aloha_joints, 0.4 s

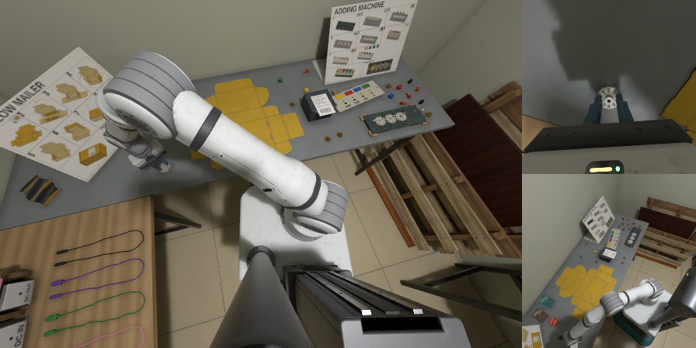R joints -68 50 87 0 44 26, 287 564 23, -1 -1 -100, 67 -74 0, 25. Torso joints 491. Base. Camera -21 149 696, 36 -1 -93, -1 -100 0
[-1.187, 0.869, 1.520, 0.004, 0.762, 0.451, 0.23, 0.491, 0.000, 0.000, 0.000]

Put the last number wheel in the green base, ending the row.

[-1.187, 0.877, 1.518, 0.004, 0.756, 0.442, 0.00, 0.490, 0.000, 0.000, 0.000]
